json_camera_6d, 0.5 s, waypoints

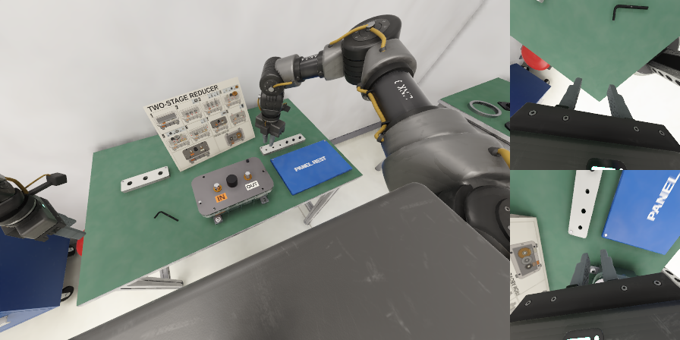R 59 -123 744, 0 57 82, 81 49 -34, 21. L -496 160 465, 1 57 82, 81 48 -33, 48. Base. Camera 665, 0 -57 -82
{"right": {"position": [0.059, -0.123, 0.744], "rotation": [0.593, -0.662, 0.458, 0.805, 0.486, -0.339], "gripper": 0.021}, "left": {"position": [-0.496, 0.160, 0.465], "rotation": [0.581, -0.672, 0.460, 0.814, 0.475, -0.334], "gripper": 0.048}, "base": [0.000, 0.000, 0.000]}

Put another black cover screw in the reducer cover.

{"right": {"position": [0.128, -0.162, 0.800], "rotation": [-0.061, -0.824, 0.564, 0.998, -0.051, 0.033], "gripper": 0.024}, "left": {"position": [-0.496, 0.159, 0.465], "rotation": [0.581, -0.671, 0.461, 0.814, 0.476, -0.333], "gripper": 0.048}, "base": [0.000, 0.000, 0.000]}
